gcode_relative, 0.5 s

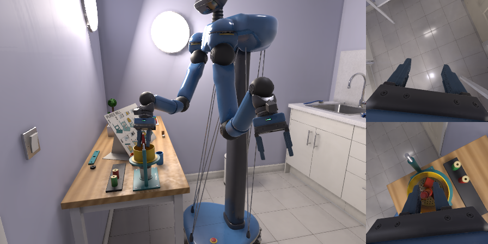R 486 296 179, 15 48 -87, 96 -29 0, 30. L 80 694 253, 0 49 -87, 83 -48 -27, 70. Base. Camera 478 1250 526, -18 -95 -25, -98 19 -2

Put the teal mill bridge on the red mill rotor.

T1 G91 G1 X0.7 Y-7.9 Z66.4 A-1.4 B-2.3 C-0.5 S39.1
